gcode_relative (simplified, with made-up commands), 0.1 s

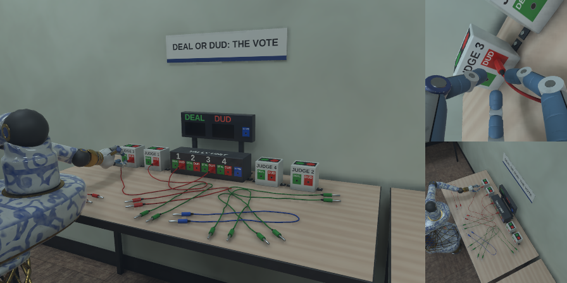R 679 215 62, 96 -1 -27, -27 0 -96, 26, tips 0 -21 146, 18 10 146, -18 10 146. Base. Camera -569 -876 489, 88 43 -21, 44 -90 -2

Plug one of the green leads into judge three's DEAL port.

G91 G1 X-14.0 Y-10.5 Z10.3 A0.3 B5.8 C-1.8 S26.3
